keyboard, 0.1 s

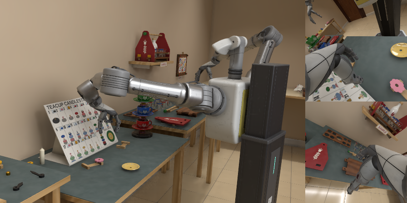R 365 239 2114, 0 100 0, -76 0 65, 104, tips 9 -10 133, 25 112 135, 7 113 135, -11 113 131. L -197 435 1481, 0 100 1, -84 1 -54, 62, tips 12 -12 134, 26 -90 136, 7 -91 135, -11 -44 71. Base. Camera 570, 1 19 98, 100 -5 0

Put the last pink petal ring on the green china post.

L> a5 f14 s19 e2
